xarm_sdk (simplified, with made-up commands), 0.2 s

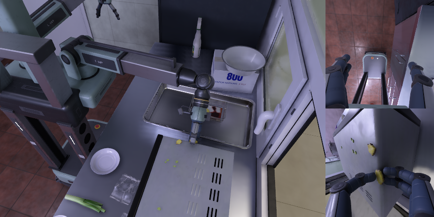R -263 -821 1055, -71 0 -70, 70 0 -71, 14, tips 0 -16 129, 12 15 130, -12 15 130. L 552 -75 1100, 0 0 -100, 0 -100 0, 126, tips 0 75 145, 12 -74 147, -12 -74 147. Camera -733 -853 1776, 64 20 -74, 28 -96 -2
right.set_servo_cartesian([-263.1, -821.3, 1054.6, -134.7, 0.1, 90.1])
right.set_gripper_position(91)
right.move_thumb(0.0, -15.8, 129.1)
right.move_index(11.5, 14.7, 129.8)
right.move_middle(-11.5, 15.0, 129.9)
left.set_servo_cartesian([552.2, -74.7, 1099.6, -179.9, 0.0, 0.0])
left.set_gripper_position(850)
left.move_thumb(0.0, 75.2, 145.4)
left.move_index(11.5, -74.1, 146.5)
left.move_middle(-11.5, -74.1, 146.5)

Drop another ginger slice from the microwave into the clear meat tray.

right.set_servo_cartesian([-261.0, -821.3, 1054.6, -128.6, 0.0, 90.1])
right.set_gripper_position(83)
right.move_thumb(0.0, -15.1, 128.1)
right.move_index(11.5, 13.8, 129.8)
right.move_middle(-11.5, 14.8, 129.9)
left.set_servo_cartesian([552.1, -75.0, 1099.7, -179.9, 0.0, 0.0])
